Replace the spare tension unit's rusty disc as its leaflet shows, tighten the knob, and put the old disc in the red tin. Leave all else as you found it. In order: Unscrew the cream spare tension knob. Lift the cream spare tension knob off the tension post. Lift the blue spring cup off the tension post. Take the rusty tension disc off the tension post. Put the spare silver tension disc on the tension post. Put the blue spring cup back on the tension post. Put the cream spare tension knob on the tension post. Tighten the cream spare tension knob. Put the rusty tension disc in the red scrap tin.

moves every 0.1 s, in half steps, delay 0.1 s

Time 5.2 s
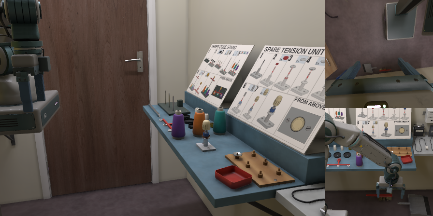C515 R414543420500600500483500599110e385427480

hold
B503500499
B512500497
B525500495
B538500492
B548500490
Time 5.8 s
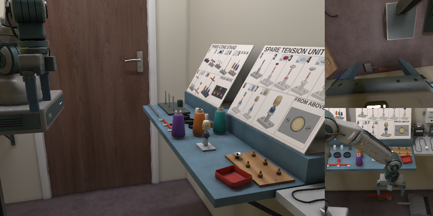C515 R420543420500600500484500599110e389427481

B556499487
B562499486
B566499486
B567499488
B565499487
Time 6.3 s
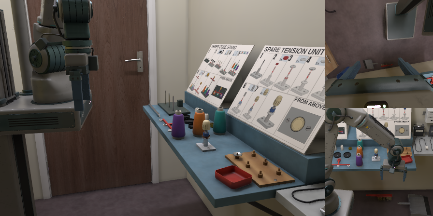C515 R447543422500600500488500599110e418427483

B560499488
B553499489
B545500491
B534500494
B521500496
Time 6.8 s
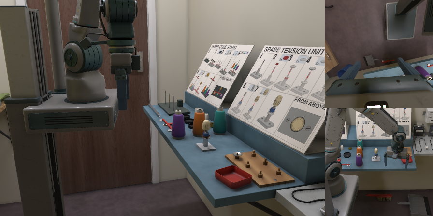C515 R473543422500600500492500600110e447427485

B509500497
hold
hold
hold
hold
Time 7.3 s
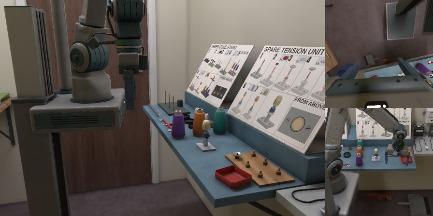C515 R475543422500600500493500600110e453427485

R509498507500546500460
R521496513500592500460
R536492524500612500462
R548490532500614500500
R559490539500614500500
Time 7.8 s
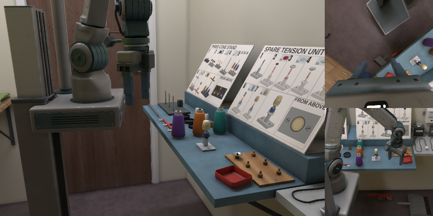C515 R481542426500600500553500585060e454427488

R566490544500614500500
R570490549500614500500
R570490549502614499500
R570494549502614499500e537510539
R569496547500614500500
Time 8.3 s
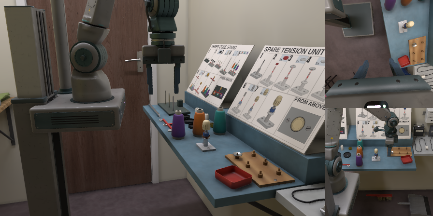C515 R498539438500600500600500498061e460427496

R570496549500614500500
R568496550500614500500
R568500550500614500500
R569504552500614500500
R569510552500614500500
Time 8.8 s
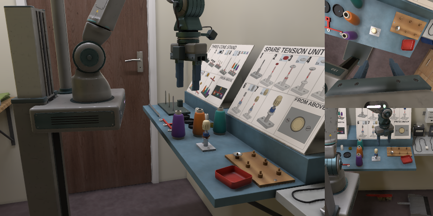C515 R516539451500600500549500413061e471431509

R567516553500614500500
R562526552500614500500
R553536550500606500500
R536546539500568500500
R516552528500526500500
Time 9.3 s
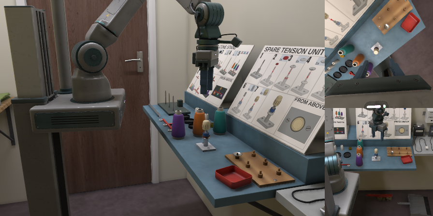C515 R532545465500600500455500411061e486443526

R502544514e520520511
R496532506499500498500
R495520504
R496510502
hold
